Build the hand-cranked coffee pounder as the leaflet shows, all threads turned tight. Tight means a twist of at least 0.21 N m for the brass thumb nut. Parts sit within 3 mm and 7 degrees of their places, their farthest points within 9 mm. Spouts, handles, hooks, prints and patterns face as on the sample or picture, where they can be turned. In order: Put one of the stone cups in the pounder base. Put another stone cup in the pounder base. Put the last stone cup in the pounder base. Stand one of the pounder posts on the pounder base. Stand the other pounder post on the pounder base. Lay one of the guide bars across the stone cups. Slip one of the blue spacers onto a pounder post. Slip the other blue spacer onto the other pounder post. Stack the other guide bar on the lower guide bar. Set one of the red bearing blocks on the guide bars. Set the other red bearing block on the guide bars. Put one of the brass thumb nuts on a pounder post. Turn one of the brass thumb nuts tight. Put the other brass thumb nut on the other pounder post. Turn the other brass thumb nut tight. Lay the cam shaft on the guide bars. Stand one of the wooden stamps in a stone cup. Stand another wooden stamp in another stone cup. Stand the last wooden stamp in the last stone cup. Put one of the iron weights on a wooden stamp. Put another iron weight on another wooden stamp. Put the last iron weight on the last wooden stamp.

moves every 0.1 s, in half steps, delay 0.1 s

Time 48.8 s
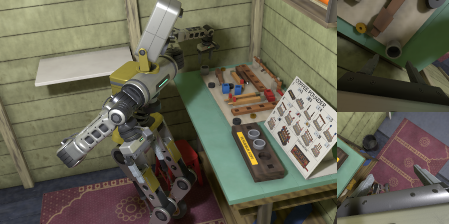C535 R471705461536591479451500413110e400704488 L540769774491599514416500445074e489703722

L502512499
hold
hold
L500500500
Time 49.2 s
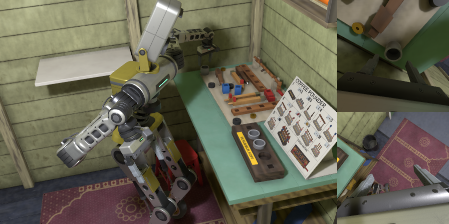C535 R471705461536591479450500413110e400704488 L540772774491599514416500445074e490704722

hold
L500504500
L500510500
L500520500
L500530500
